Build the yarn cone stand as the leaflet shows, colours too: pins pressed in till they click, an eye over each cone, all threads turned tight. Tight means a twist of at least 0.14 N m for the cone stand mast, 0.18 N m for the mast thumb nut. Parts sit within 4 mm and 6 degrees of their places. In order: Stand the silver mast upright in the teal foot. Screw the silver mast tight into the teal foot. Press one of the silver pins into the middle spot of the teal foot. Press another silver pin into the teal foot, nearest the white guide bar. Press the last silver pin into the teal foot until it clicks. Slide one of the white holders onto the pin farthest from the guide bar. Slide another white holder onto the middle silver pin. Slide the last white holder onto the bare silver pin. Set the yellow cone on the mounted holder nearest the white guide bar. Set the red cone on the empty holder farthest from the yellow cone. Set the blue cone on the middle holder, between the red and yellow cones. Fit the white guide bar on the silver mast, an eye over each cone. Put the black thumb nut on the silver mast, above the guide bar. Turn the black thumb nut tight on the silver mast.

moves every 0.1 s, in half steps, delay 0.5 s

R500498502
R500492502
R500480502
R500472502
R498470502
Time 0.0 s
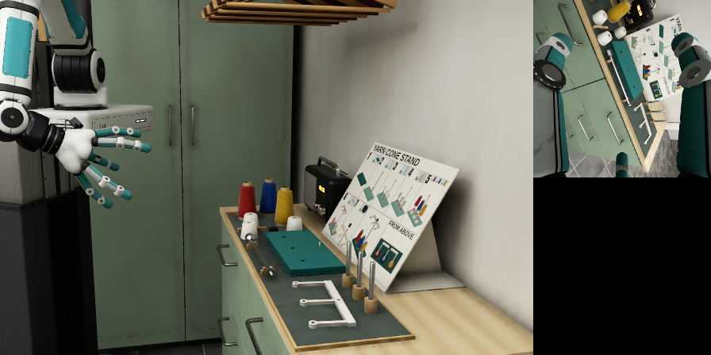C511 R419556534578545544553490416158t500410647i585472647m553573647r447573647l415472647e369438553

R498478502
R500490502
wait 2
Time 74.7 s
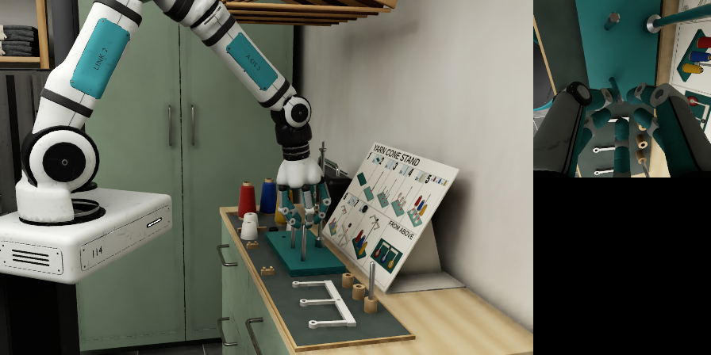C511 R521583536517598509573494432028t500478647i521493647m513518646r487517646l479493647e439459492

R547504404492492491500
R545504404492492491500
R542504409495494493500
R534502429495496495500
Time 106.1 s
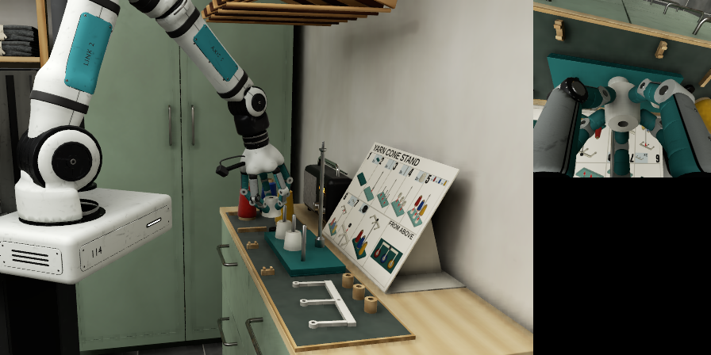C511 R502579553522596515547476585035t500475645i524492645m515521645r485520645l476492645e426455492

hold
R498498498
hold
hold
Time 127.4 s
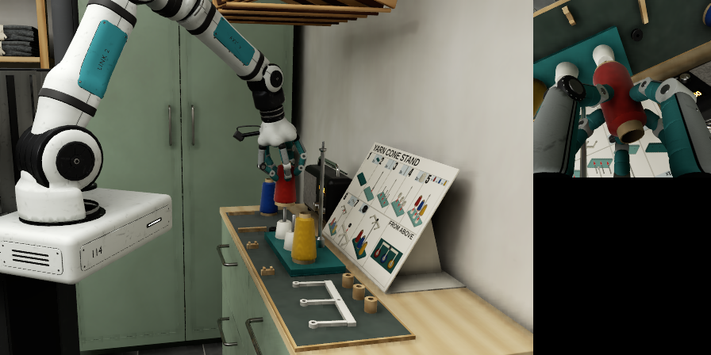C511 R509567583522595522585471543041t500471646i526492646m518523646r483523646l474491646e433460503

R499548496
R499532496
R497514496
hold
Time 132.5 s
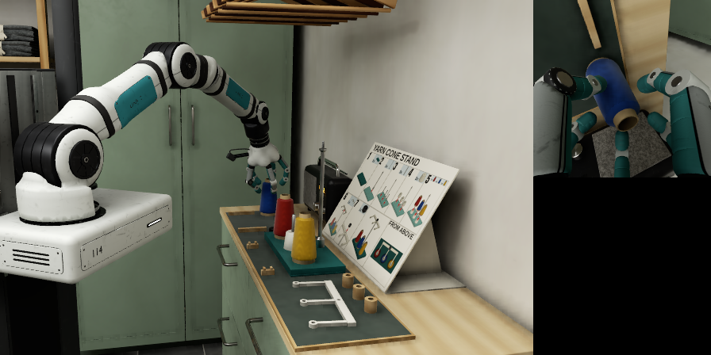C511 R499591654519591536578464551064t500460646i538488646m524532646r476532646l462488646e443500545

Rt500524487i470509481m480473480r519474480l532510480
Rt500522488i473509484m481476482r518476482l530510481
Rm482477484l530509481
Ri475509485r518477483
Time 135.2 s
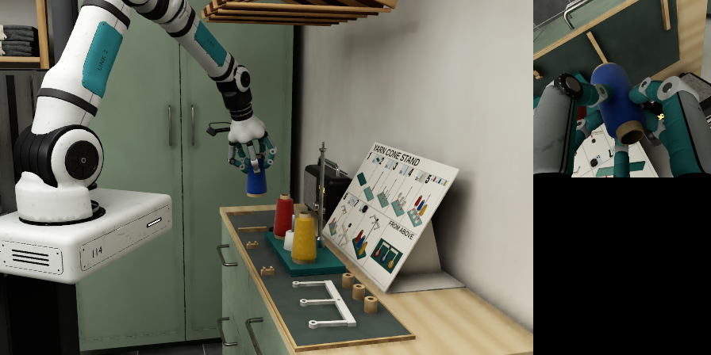C511 R489565602523593530588467534041t500471644i525492643m517523643r483522644l472491645e427460508

R567474424498510500500
R570488430498512500500i474507485m482479485r519478484
R562520442498512500500
R549550454498510500500
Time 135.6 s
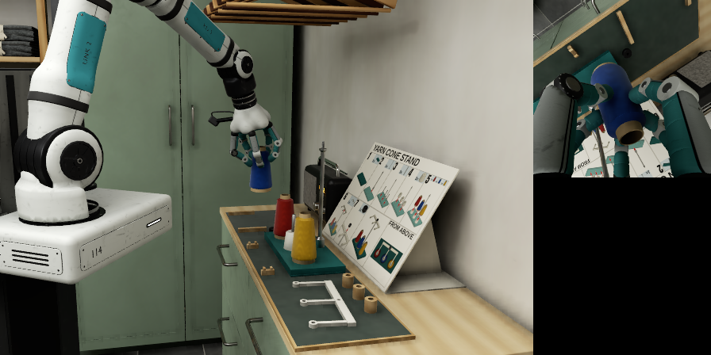C511 R494556581525593526591468527041t500471644i525492643m517523643r483522644l472490645e421454494

R525556473498508500500
R506544489
R497524496500502498500
R498506498500502498500
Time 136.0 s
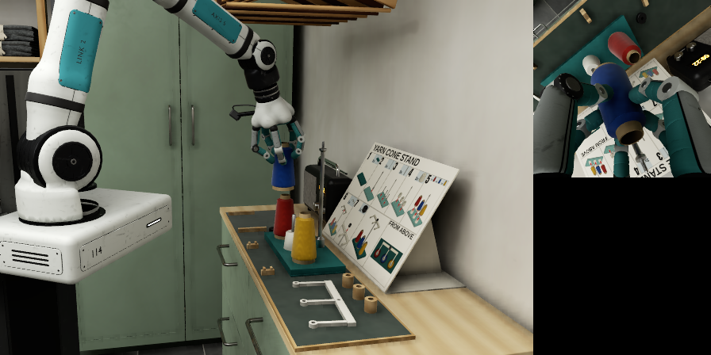C511 R509553565526594524593469520041t500471644i525492643m517523643r483522644l472491645e421454489

hold
hold
R500508502496500501500
R501518504492500503500
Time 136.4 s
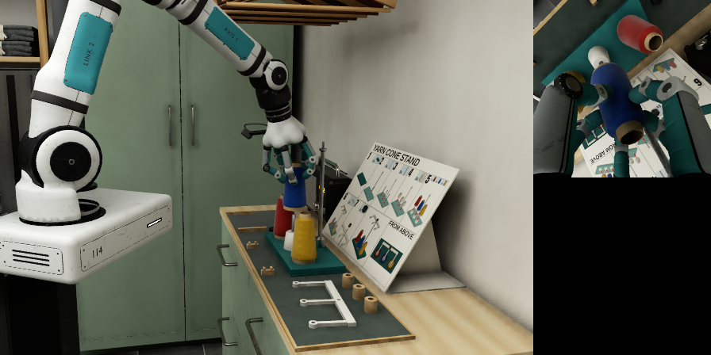C511 R514564560526594522594470516041t500471644i525492643m517523643r483522644l472491645e427455492

R500526502
R498528498
R497542496
R498556498
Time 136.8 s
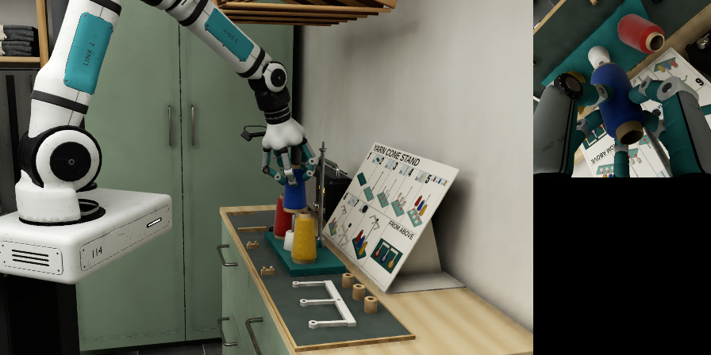C511 R514565560527594521594469515041t500471644i525492643m517523643r483522644l472491645e427455492

R498566498
R498566498
R497550496
R497532496
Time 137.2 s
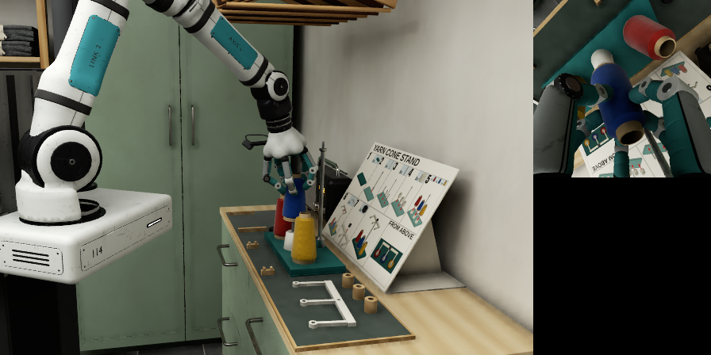C511 R514571561526595518594471516041t500471644i525492643m517523643r483522644l472491645e431457495

R497514496i474506485m482479486r520479484l533507479
hold
R498498498
hold
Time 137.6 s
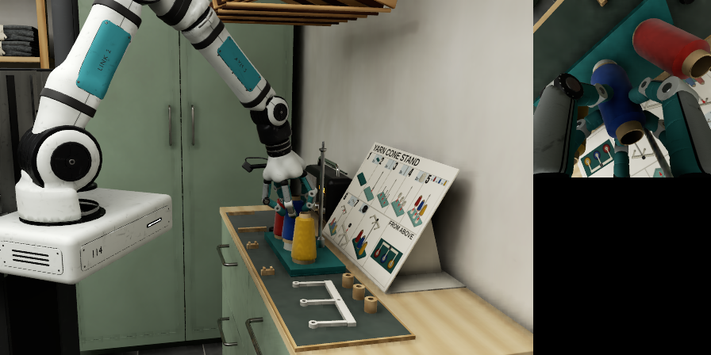C511 R514586561525595518594472516041t500471644i525492643m517523643r483522644l472491645e437460500

hold
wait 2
R498500500
hold
hold
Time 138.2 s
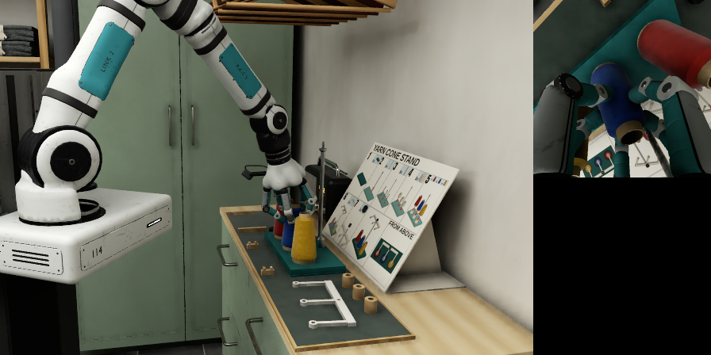C511 R514589561526595518594471516041t500471644i525491643m517523644r483522644l472491645e439462501

hold
R498498498t500512495i486503494m490489494r510489494l518504491
Rt500499500i499500500m500499500r500499500l501500500
R498496498i501500500m500501500r500501500l499500500
R498496498
R500496498t500500499m500501500r500500499
R500494498t500499500i501500500r500500499l500500499
Rt500495500i505498500m503504500r498504500l496498500
Rt500492501i510497501m505507501r495508501l492497500
Rt500493502i510497503m505507502r495508502l492497502
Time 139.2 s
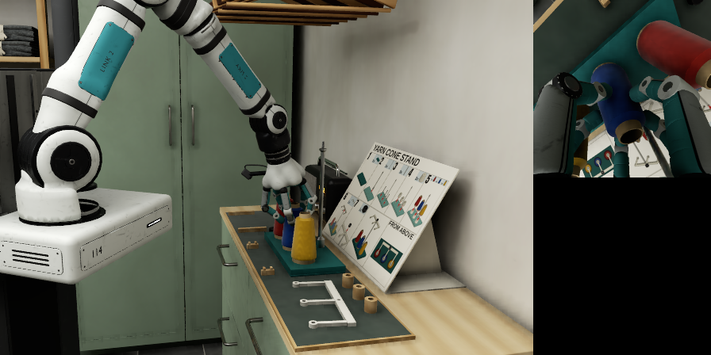C511 R514589561526595518594471516045t500468645i527491644m518524644r481524645l470490645e438462501

hold
R498496498t500498501m502503501
R498482498i502500501
R498466498
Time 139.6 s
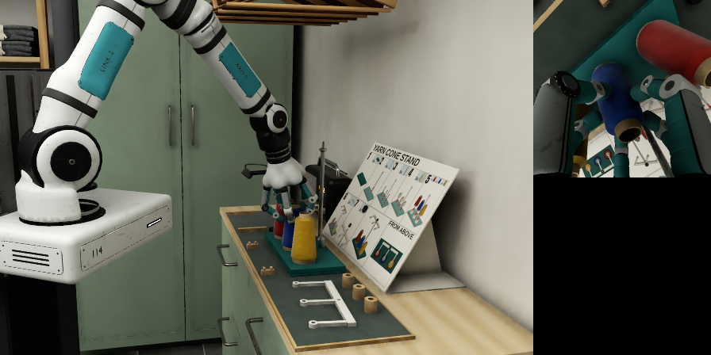C511 R514588561526595518594471516050t500466645i529490643m519526644r480526644l468489645e438461501

R498446500
R497436496
R488446482
R478468468
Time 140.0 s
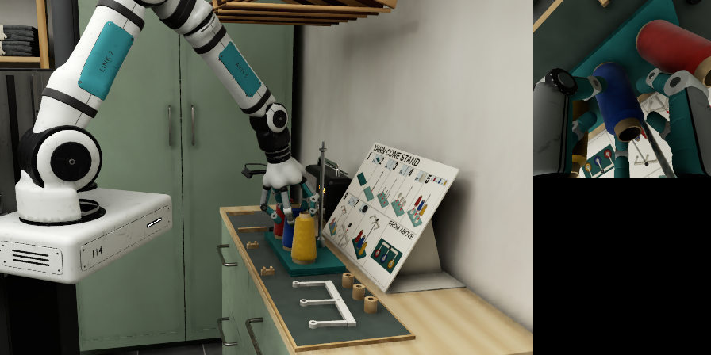C511 R514588561526595518594471516064t500460646i538487646m524532646r476532646l462487647e438461501

R477490464
R482506471
R489508484
hold
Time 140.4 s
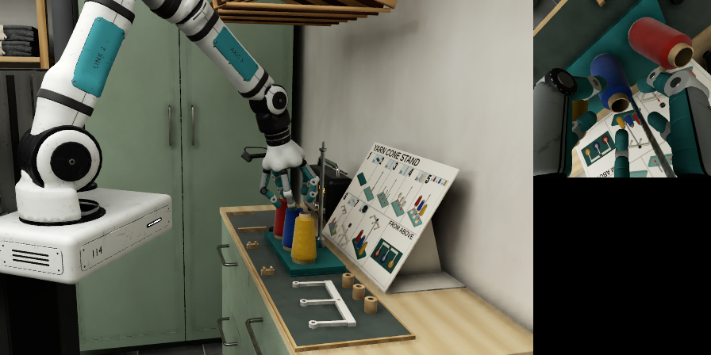C511 R514576560526595518594471516065t500460646i539488647m524533646r476532646l461487647e433458497

hold
hold
Rt500497501i504498501m501502501r498503501l496499501
Rt500485504i516495503m508512504r492512504l484495503
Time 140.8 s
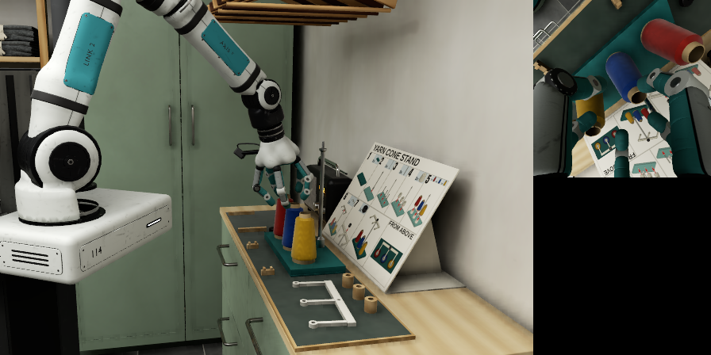C511 R510575554526595518594471516065t500460646i539488647m524533646r476532646l461487647e428456492

Rt500469504i545485500m519526504r483524504l455486500
Rt500461501i558481491m522531501r476534500l442482491
Rt500467497i552483484m521529497l448483484
Ri534489481m513518496r486519496l466489481
Rt500489497l483494487
Ri510497492l490497492
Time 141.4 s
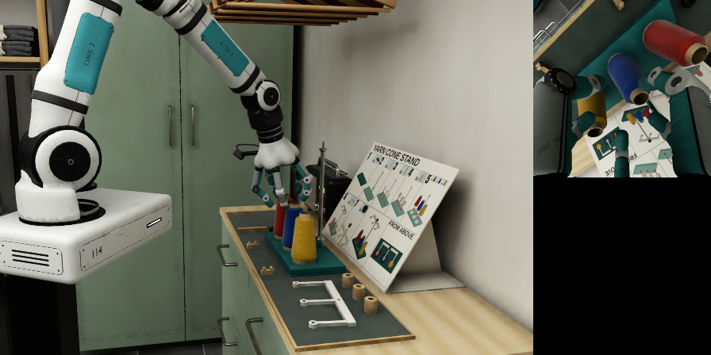C511 R510575554526595518594471516073t500455648i543486648m526536648r474536647l457486648e428456492

Rt500498499m501501499
R495498493500504500500t500509500m499498500r502498500
R488500482500510502500t500513500m496495500r504494500
R483500475503514504500t500512500m495492500r506492500
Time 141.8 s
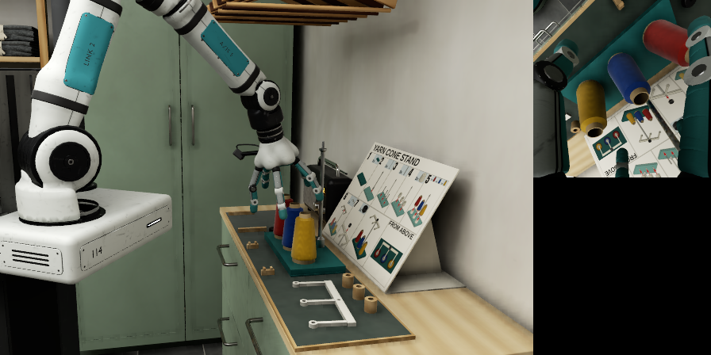C511 R510575554526595518594471516155t500414648i603466637m550570648r450569648l397467637e428456492

R480498471503516506500t500509499m494492499r506492499
R482498471503516506500t500506499m494492499r506492499
R482500471503516504500t500504500m494492500r506492500
R484500470503516504500t500504500m494492500r506491500
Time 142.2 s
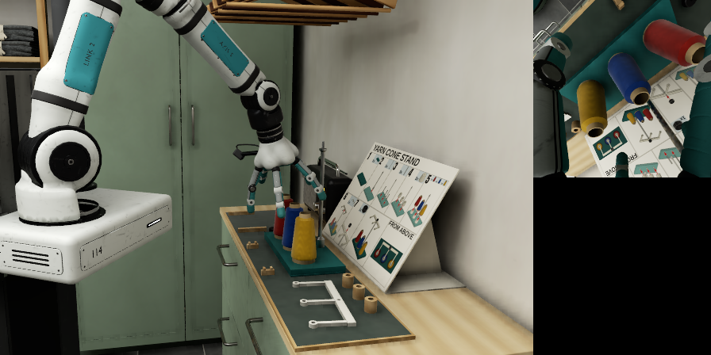C511 R509575553526595518595471515158t500412647i613463629m552572647r448572647l387463629e428455492

R484500470501516506500t500505500m494491500r507491500
R486500470501518506500t500507500m493491500r507491500
R486500470503518504500t500507500m493491500r507491500
R488500468503516504500t500508500m493491500r507491500
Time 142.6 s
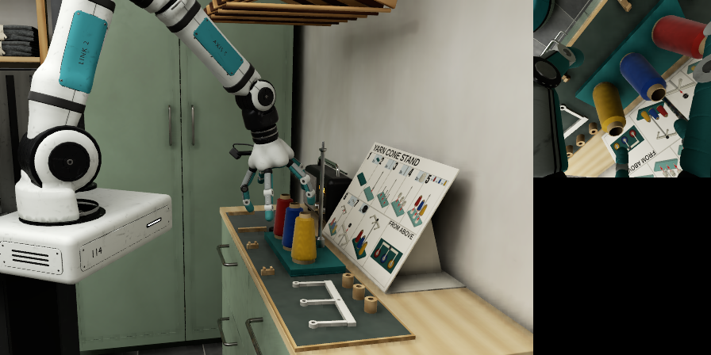C511 R506576547524596517597475504135t500426646i613463629m545562647r455562647l387463629e425454489

R488500468501516504500t500507500m493490500r507490500
R490502469501516504500t500508500m493490500r507490500
R494502469503516504500t500508500m493490498r507490497
R496502466503516506500t500509500m493490494r507490493
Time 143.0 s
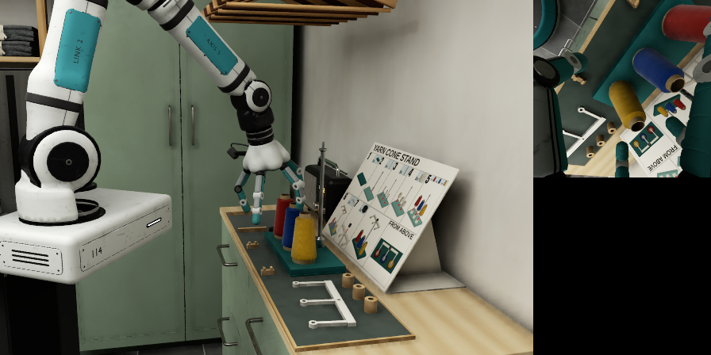C511 R503576541523596515597478491115t500432646i613463629m538552647r463552647l387463629e422453486

R496502466501518506500t500509500m493490490r506491490
R498504468501518504500t500510500m494491488r506491489
R500504467501516504500t500511495m494492491r506492492
R504502467501516504500t500512491m494492495r506492495
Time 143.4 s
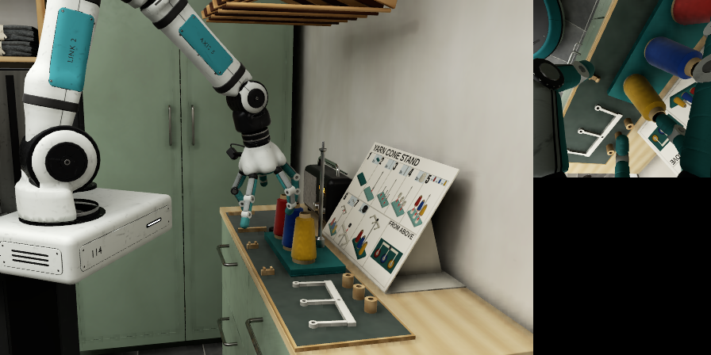C511 R500576534522597514596481478091t500441646i613463629m530541647r471541647l387463629e419452483

R506502468501516504500t500511488m494491498r506491498
R506504468503516504500t500510491m497495500r503495500
R509506470502518502500t500510494m497496500r503496500
R511504470500518502500t500508498m498498500r502498500
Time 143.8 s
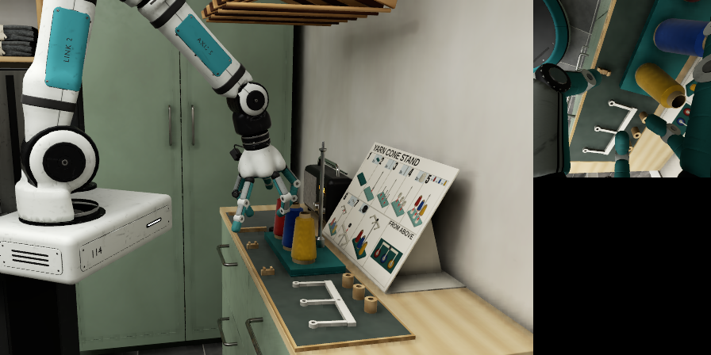C511 R500577527520597513593485466063t500452647i613463629m521528637r479528637l387463629e418452481

R513504471501516504500t500507499
R515504473501516504500t500505500
R515506473501518504500t500502500
R517506472500518502500t500503499i499500501m499498499r501498499l501500501
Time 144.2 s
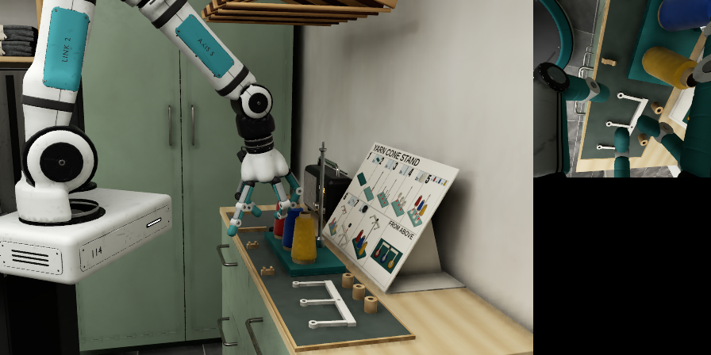C511 R501578521519598512588489454038t500467635i613463629m514519633r486519633l387463629e418452481

R518504474500516502500t500501500i499500500m500499500r500499500l501500500
R520504476501516504500t500501499m499499499r501499499
R520504476501518504500t500501500i501500499m500501500r500501500l500500499
R520506476500516502500i504499496l496499496
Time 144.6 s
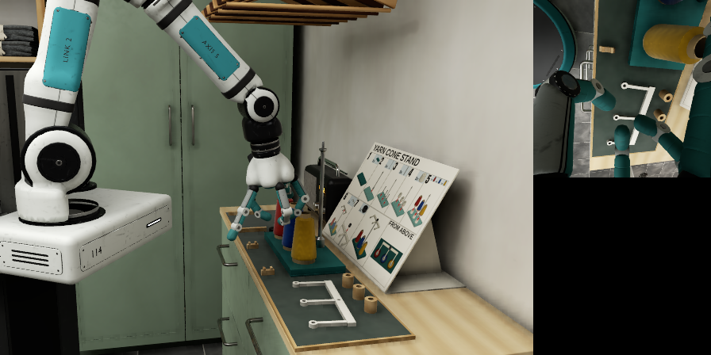C511 R504580515518598510582491443029t500476633i613463629m513517633r487517633l387463629e421453481

R520506476500516502500i504499496l496499496
R520506478500518502500
R520508478500518502500i503499497l496499496
R520508478500516502500l496499496
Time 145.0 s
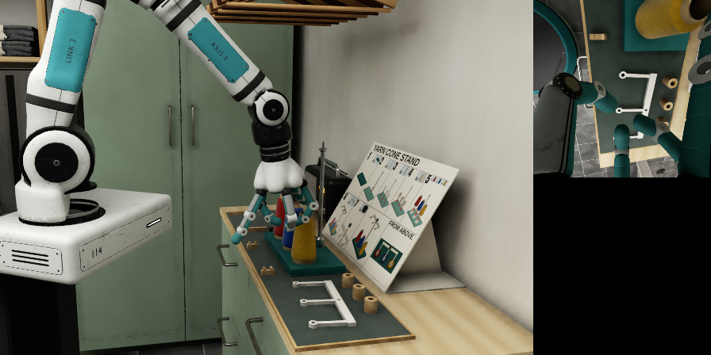C511 R509581509516598509574494433026t500478632i610464631m512516632r488516632l390464631e425453481

R518508478501516504500
R518508478500516502500
R518512478500518502500
R518514478500518502500
